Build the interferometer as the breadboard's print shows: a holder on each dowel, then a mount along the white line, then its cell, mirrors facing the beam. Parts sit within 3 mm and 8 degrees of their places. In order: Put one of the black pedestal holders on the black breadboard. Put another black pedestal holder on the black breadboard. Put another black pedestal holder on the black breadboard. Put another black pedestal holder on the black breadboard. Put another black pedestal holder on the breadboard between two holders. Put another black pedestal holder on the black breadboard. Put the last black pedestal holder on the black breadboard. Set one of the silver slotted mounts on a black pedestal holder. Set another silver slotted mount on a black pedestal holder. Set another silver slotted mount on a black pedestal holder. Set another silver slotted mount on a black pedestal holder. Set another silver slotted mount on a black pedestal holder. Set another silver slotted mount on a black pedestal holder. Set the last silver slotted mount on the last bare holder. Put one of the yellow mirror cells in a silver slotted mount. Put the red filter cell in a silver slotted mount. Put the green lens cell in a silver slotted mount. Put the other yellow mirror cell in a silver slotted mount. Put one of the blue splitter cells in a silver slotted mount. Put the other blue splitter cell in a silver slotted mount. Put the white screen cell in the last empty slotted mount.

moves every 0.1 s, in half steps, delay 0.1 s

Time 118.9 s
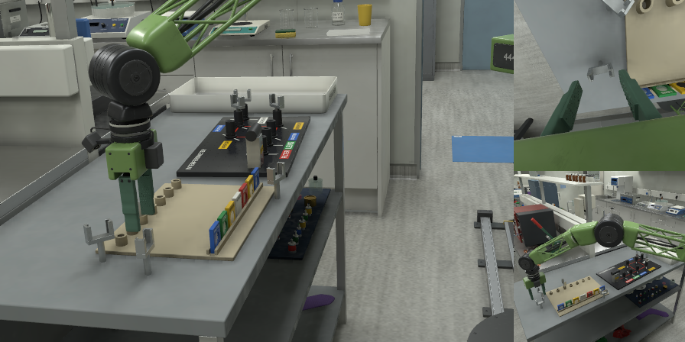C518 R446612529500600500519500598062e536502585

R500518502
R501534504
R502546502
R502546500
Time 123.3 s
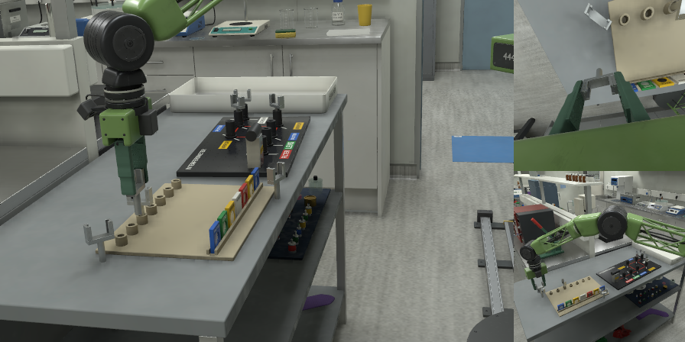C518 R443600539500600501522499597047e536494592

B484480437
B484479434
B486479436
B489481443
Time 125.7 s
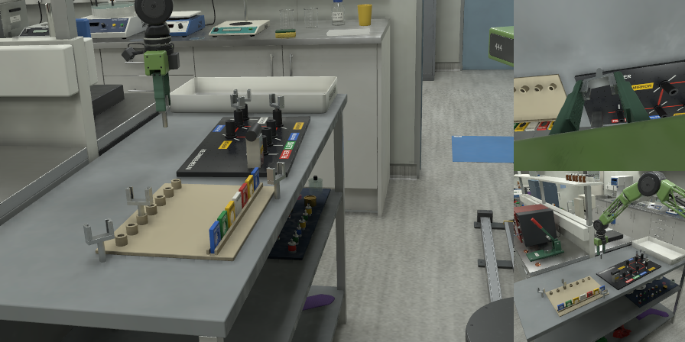C518 R442600678499600500505500600047e530461685

R569500585500462500500
R572500586500462500500
R569502585502464498500
R569506583502464498500
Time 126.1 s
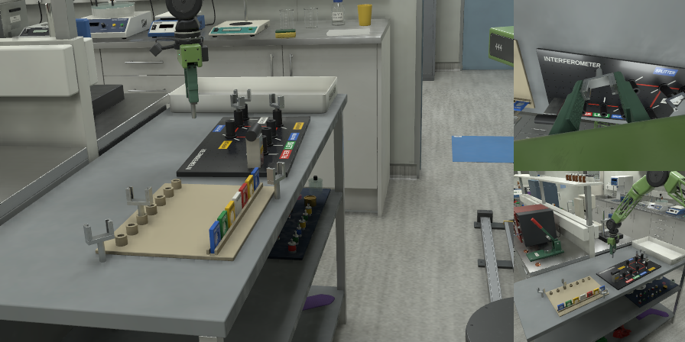C518 R458600696499600500476500597047e535451697

R564506579500466500500
R557512568500470500500
R547516556500474498500
R532520538500482498500
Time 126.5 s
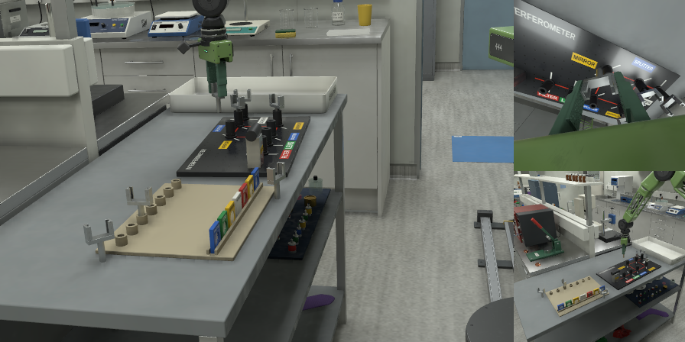C518 R472602713499600500452500588047e540445708

R519520521500488500500
R507512509502494500500
R501502504502498500500
R500500500
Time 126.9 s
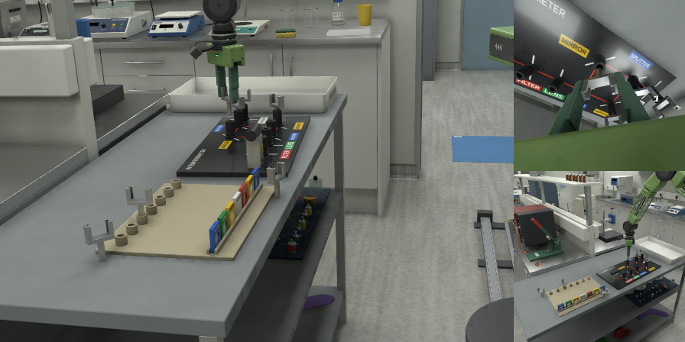C518 R477606719500600500443500582047e540445712

R500500500
hold
hold
hold
R498500498
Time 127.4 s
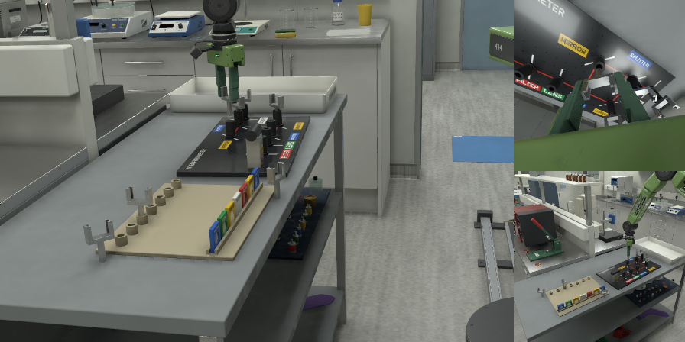C518 R477606719500600500443500582047e540445712

hold
hold
hold
R500510502
R500520502
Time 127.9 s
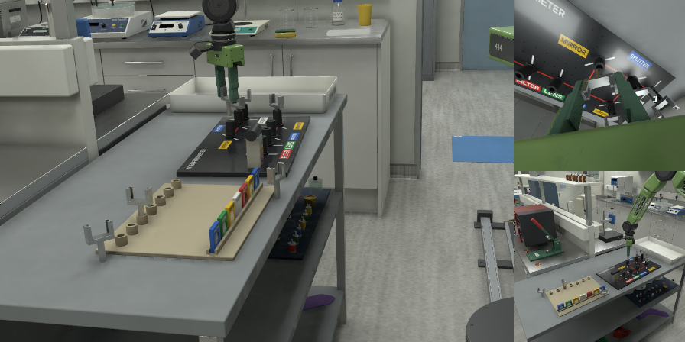C518 R477606719500600500443500582047e539446712

R500522500
R502518500
R502518500
R500522500
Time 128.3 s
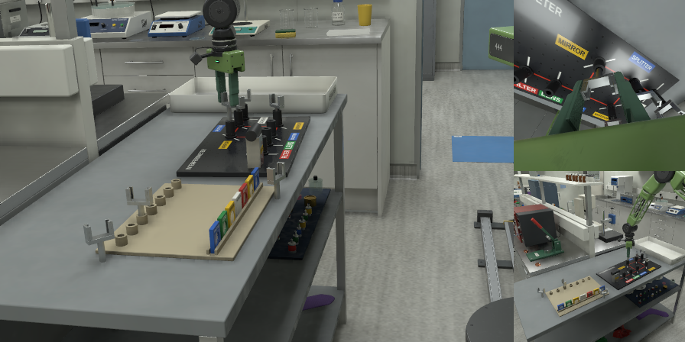C518 R477610719500600500443500582047e538448713

R500524500
R500524500
R500520500
R500514500
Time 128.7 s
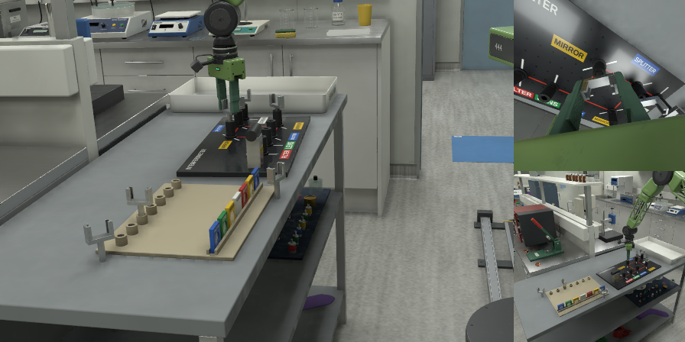C518 R477614719500600500443500582047e535452713

R500506500
R500502500
hold
hold
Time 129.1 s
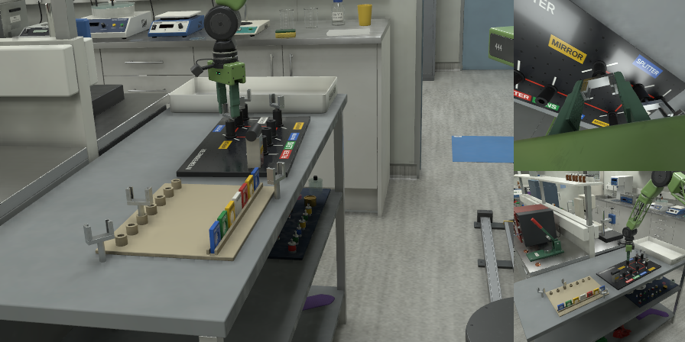C518 R477617719500600500443500582047e534454713

R500498500500500500515
hold
R500500500
hold
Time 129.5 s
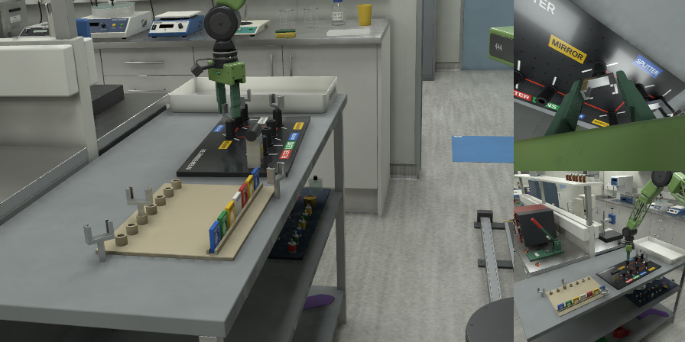C518 R477617719500600500443500582054e534454713

hold
hold
R500486500
R500470500
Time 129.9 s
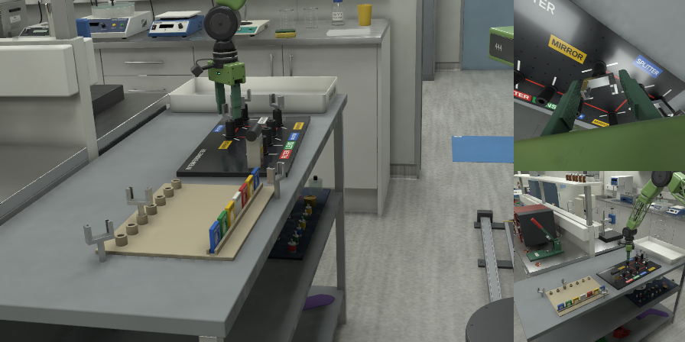C518 R477617719500600500443500582062e534454713

R502458500
R500456500
R500458500
R500466500
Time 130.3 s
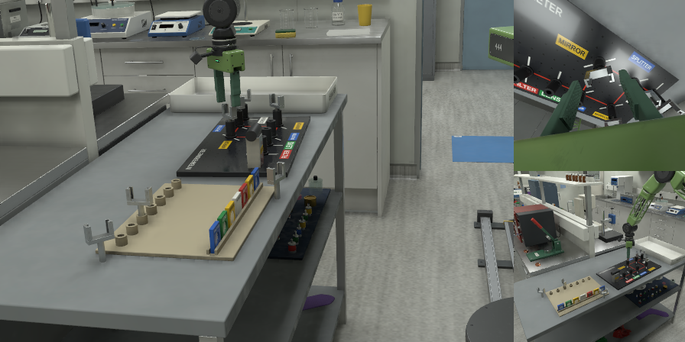C518 R477608719500600500443500582062e538448712

R500482500
hold
hold
B500501501
B502506509
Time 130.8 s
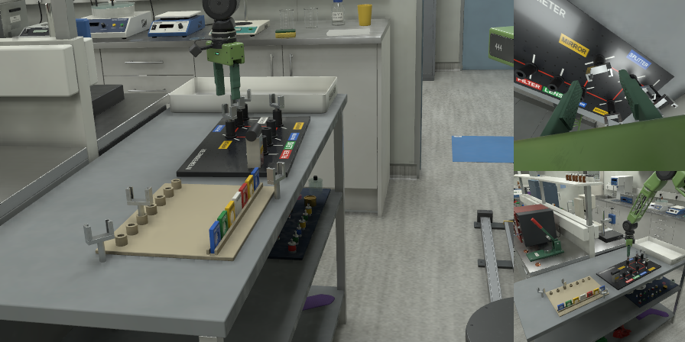C518 R477604719500600500443500582062e540445712

B506514523
B510524539
B514532552
B518537562
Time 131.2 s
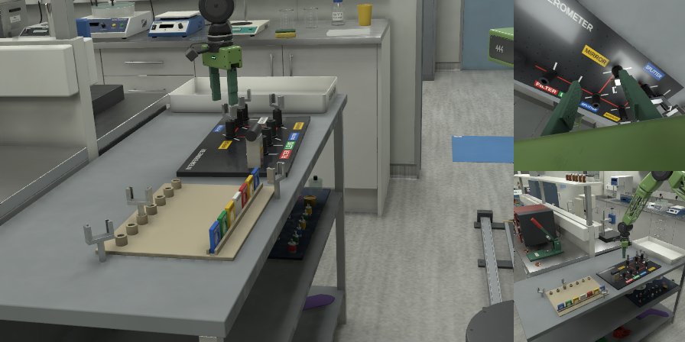C518 R475605699500600500438500579062e538445696

B521540567
B524540568
B525536565
B523531558
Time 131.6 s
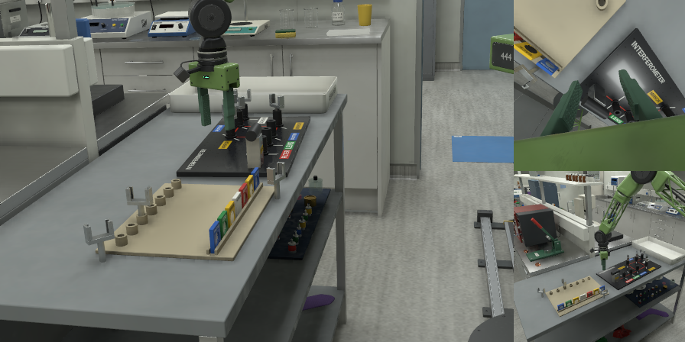C518 R474604636500600500424500565062e536445646

B519524547
B515515533
R499500504498500500500 B508507517
hold
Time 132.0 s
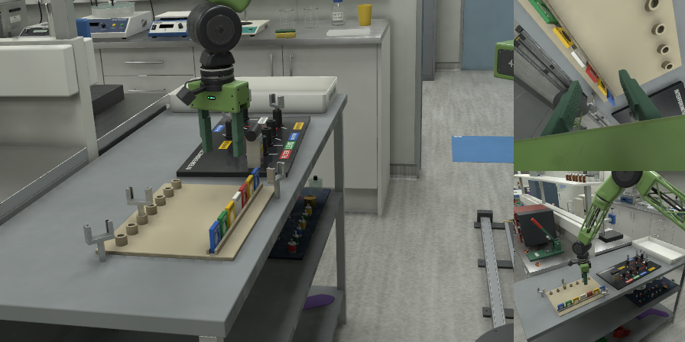C518 R478604590500600501415500553062e539445610

hold
hold
hold
hold
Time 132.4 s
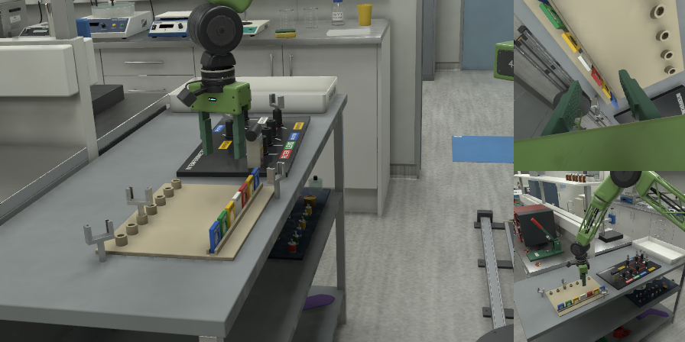C518 R479604589500600500415500552062e539444609

hold
hold
hold
R488500490500494500500
R475500480500486500500
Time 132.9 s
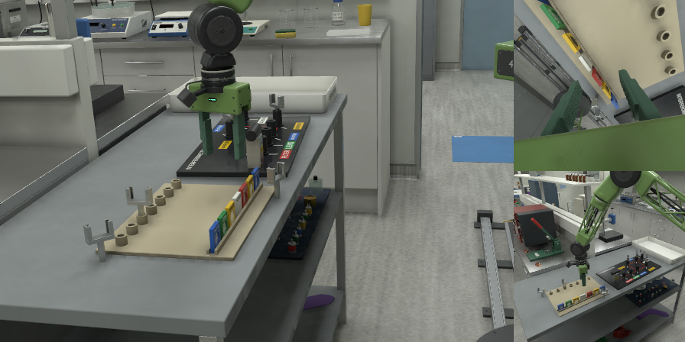C518 R479604589500600500415500552062e539444609

R463500469500480500500
R456500462500474500500
R449502455500470500500
R442502448500466500500
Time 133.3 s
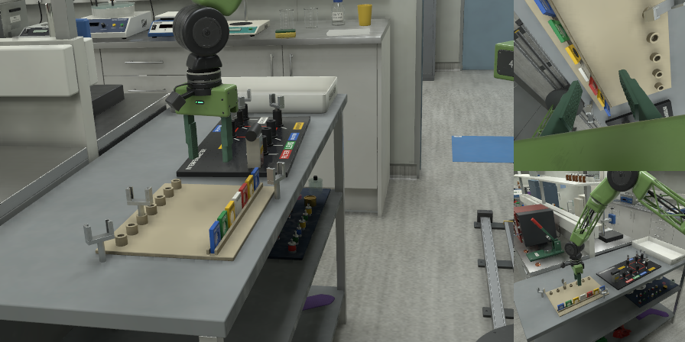C518 R471604583500600500408500539062e537449606

R437500447500464500500
R435500447500464502500
R435500447500464502500
R437502445498464500500
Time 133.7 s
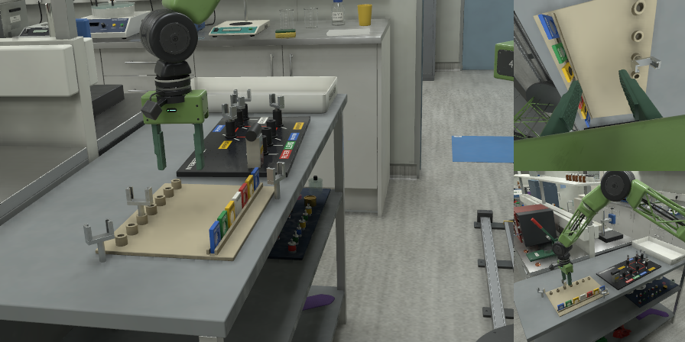C518 R458604571500600500401500514062e533458600

R437502445498466500500
R435504447500466502500
R437504447500464502500
R437508447500464500500
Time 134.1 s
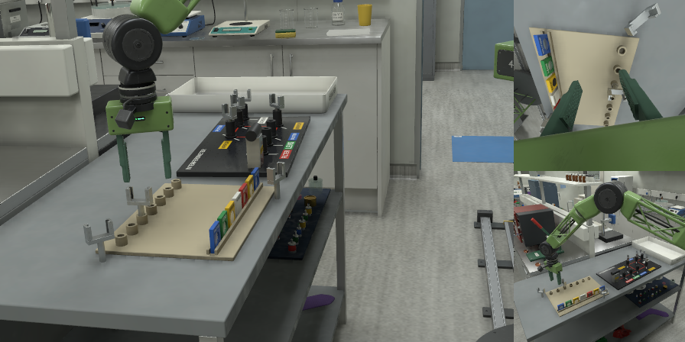C518 R444605560500600500401500487062e529471594

R438512449498466500500
R442516450498468502500
R453520458500472502500
R465524469500476500500
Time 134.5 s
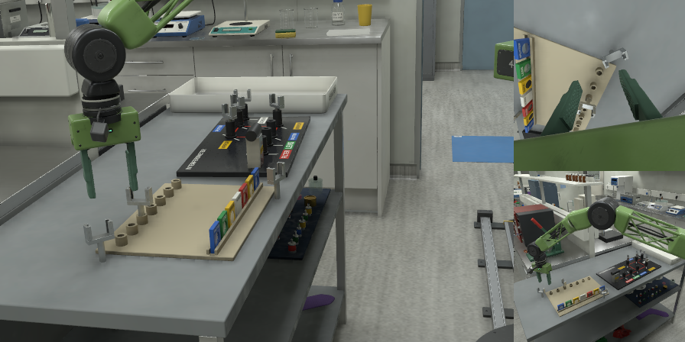C518 R430607549500600500408500461062e524489589

R477524481498482500500
R487520492498488502500
R495512497500494502500
hold
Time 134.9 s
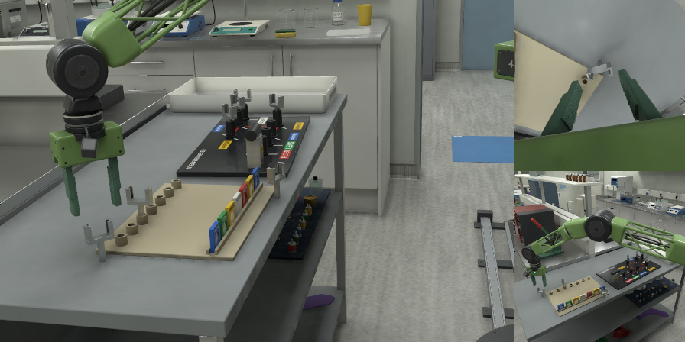C518 R425612544500600500414500448062e521501586

hold
hold
hold
hold
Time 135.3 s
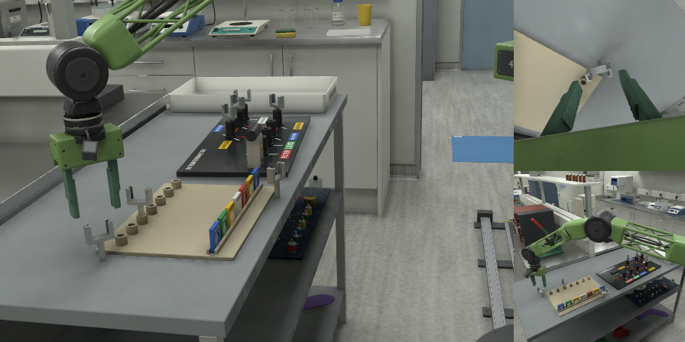C518 R425612544500600500415500448062e521501586

R498500500
hold
R500502502
hold
R500500500
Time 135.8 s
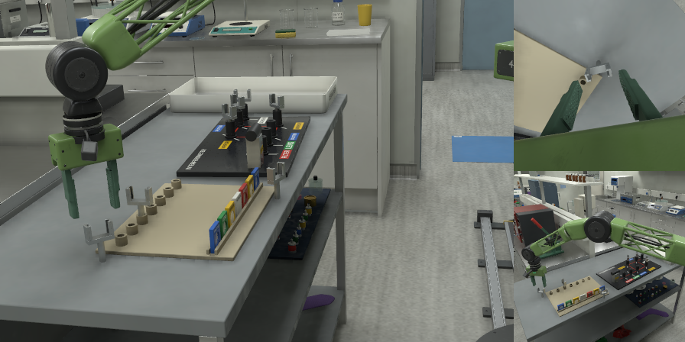C518 R424612544500600500415500448062e521501586

hold
R500510500
R502526500
R502540500
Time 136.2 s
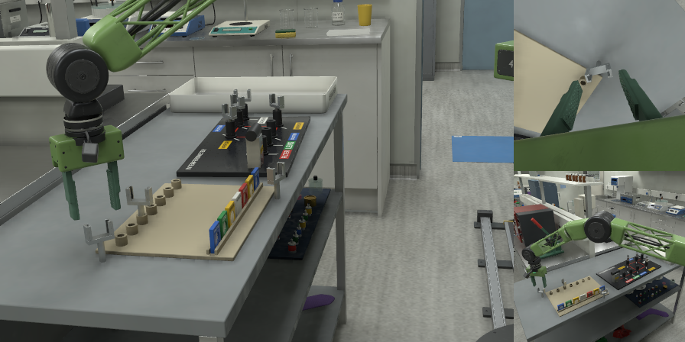C518 R424614544500600500415500448062e521502586

R502546500
R500542500
R500532500
R500520500
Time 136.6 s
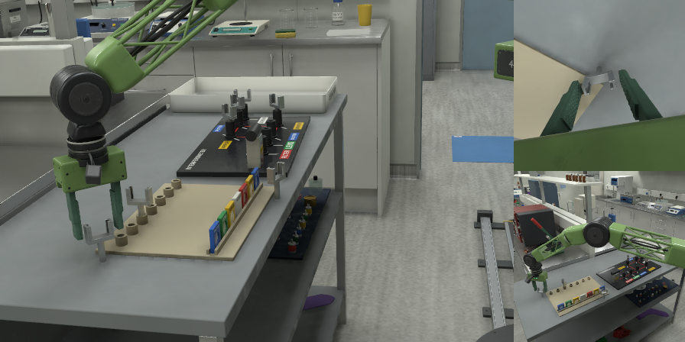C518 R425622544500600500415500448062e520508585

hold
hold
R500500500500500500477
hold
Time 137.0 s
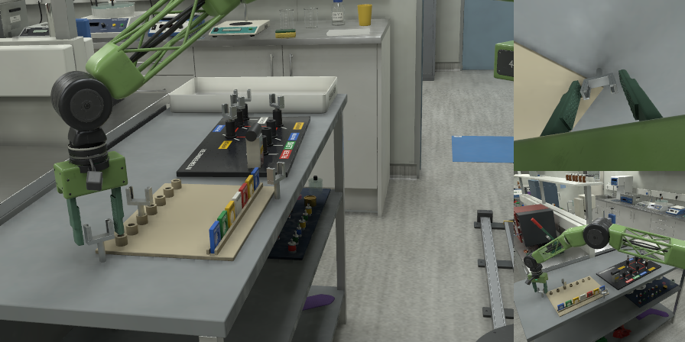C518 R425625544500600500415500448062e519509585

R500500500
hold
hold
hold
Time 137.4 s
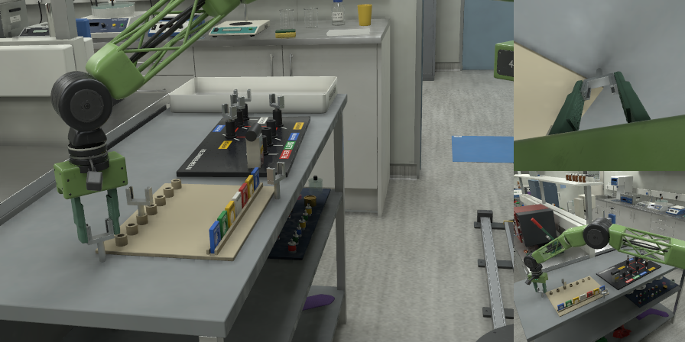C518 R425625544500600500415500448047e519510585

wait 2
R500476500
R500454500
R500444500
R500454500
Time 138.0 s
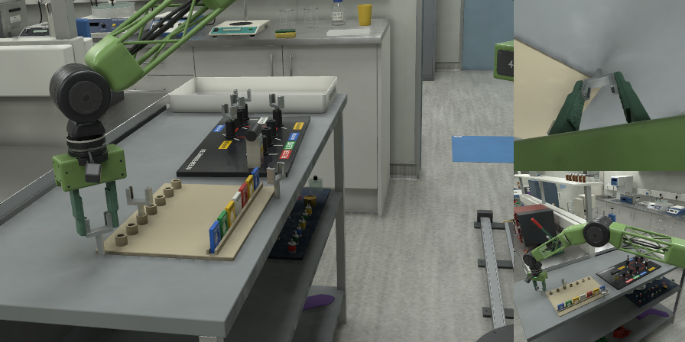C518 R425621544500600500415500448047e520506585

R500470500
hold
hold
hold
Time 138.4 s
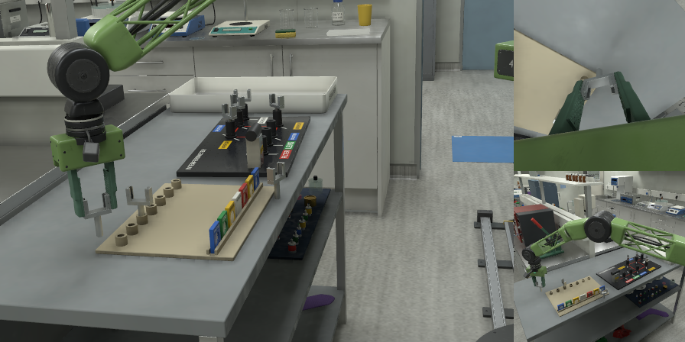C518 R425613544500600500415500448047e521501586

B499499499
B494494490
B484485475
B474475458
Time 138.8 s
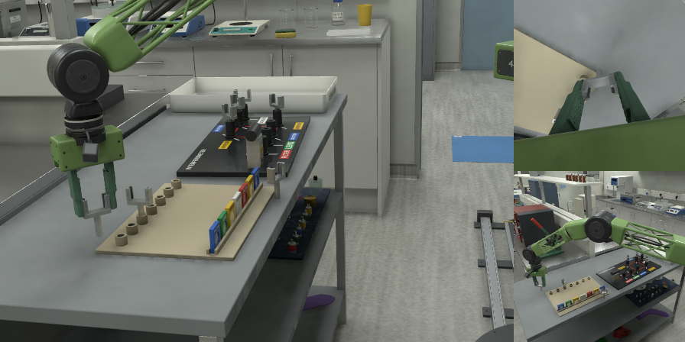C518 R424613545500600500415500448047e520502589

B466465446
B463459439
B465457437
B469459441
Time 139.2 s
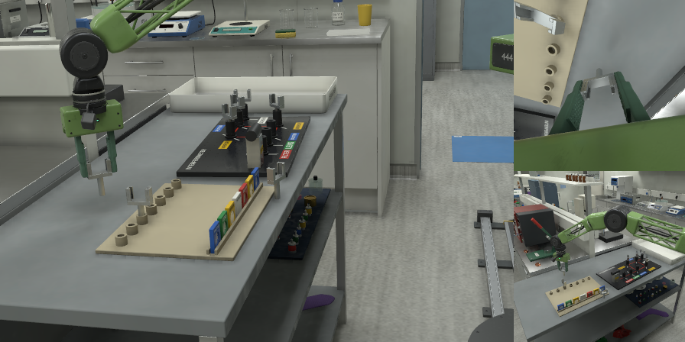C518 R414613608500600500407500462047e516502634

B476465452
B485474466
B494488483
hold
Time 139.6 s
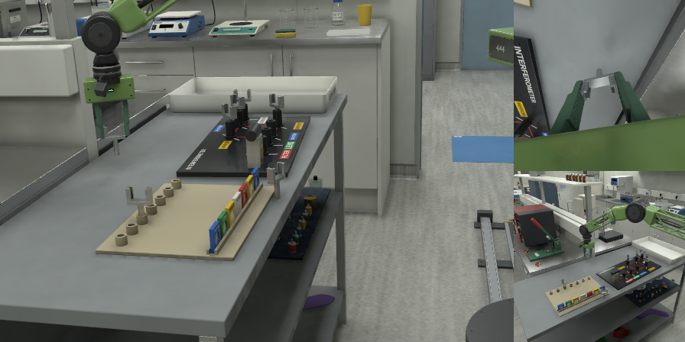C518 R411613670500600499403500477047e515501680

hold
hold
hold
hold
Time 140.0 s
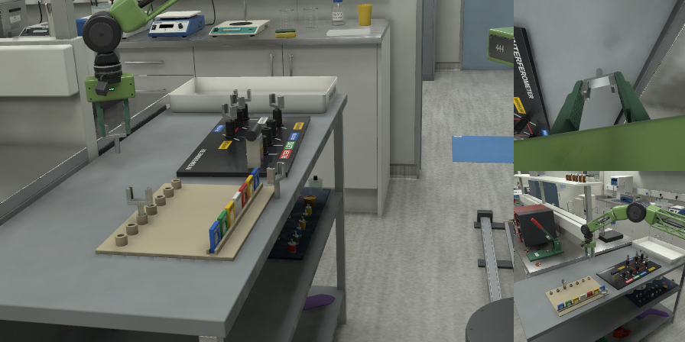C518 R411613671500600500403500477047e515502681

hold
R510484502500502500500
R523468507500506500500
R544460514500508500500
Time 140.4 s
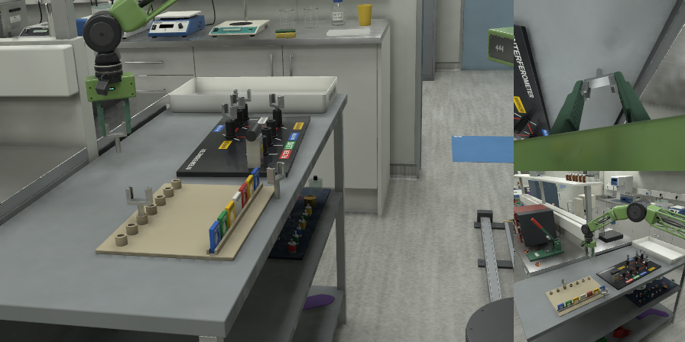C518 R411613672500600500402500478047e516500681

R565468519500508500500
R586476523500510500500
R599480528500512498500
R603488529500514498500
